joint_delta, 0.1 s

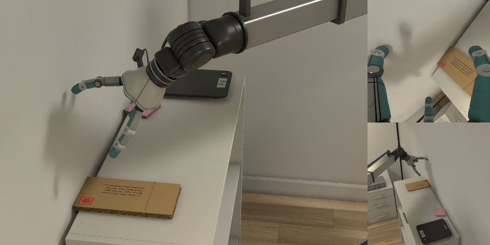R joints -1 247 247 -37 -60 -124, 1109 -114 206, 51 -51 -70, -49 50 -72, 142, tips 0 -88 143, 76 44 143, -76 44 143. Torso joints 948. Camera 1596 877 842, -48 -71 -51, -82 57 -2

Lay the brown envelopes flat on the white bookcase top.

Rt500500500i500500500m500500500 T472
